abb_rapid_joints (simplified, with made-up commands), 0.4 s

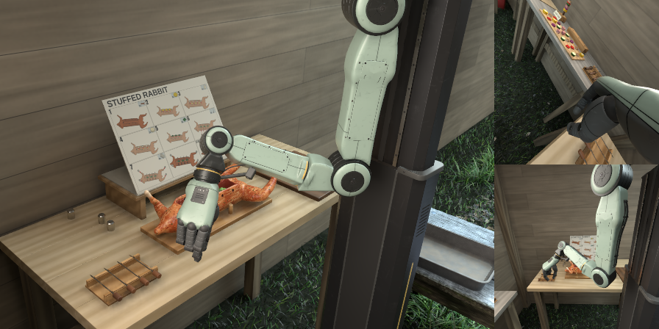R joints 38 -5 115 34 -93 -67, 443 -137 138, 5 -6 -100, 83 56 0, 10, tips 20 36 148, 21 77 150, 8 52 89, -14 48 80. Torso joints 831. Base. Camera 1033 629 839, -62 -65 -44, -74 67 4
MoveAbsJ [38.4,-5.2,115.2,33.9,-92.6,-67.3], v10, fine, tool0;
g_MoveTo 9.8;
Set_thumb [19.6,35.5,148.3];
Set_index [20.9,76.6,149.8];
Set_middle [7.7,52.2,89.5];
Set_ring [-13.7,48.3,79.5];
Set_torso [831.2];
Set_base [0.0,0.0,0.0];

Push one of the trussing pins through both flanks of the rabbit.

MoveAbsJ [39.3,-4.1,108.8,26.4,-76.4,-61.0], v200, fine, tool0;
g_MoveTo 9.9;
Set_thumb [19.6,35.9,148.3];
Set_index [20.7,77.0,149.8];
Set_middle [7.6,52.3,89.6];
Set_ring [-13.7,48.3,79.6];
Set_base [0.1,0.0,0.0];
